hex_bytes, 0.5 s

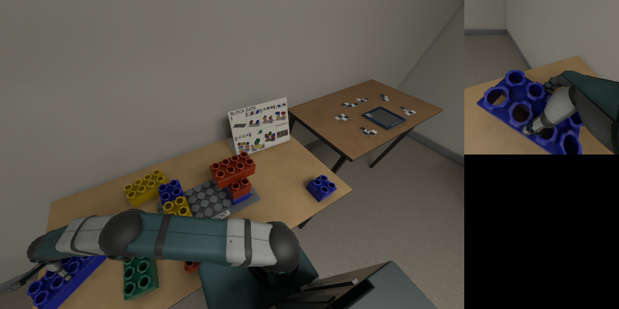R -637 766 92, 4 94 -35, -85 22 49, 84, tips 15 -2 125, 21 96 126, 4 97 125. Base. Camera 856, 0 75 66, 100 0 0

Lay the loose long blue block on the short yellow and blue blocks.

5E45BC3B77BF7FA88F491800800800800800800800800800800800800
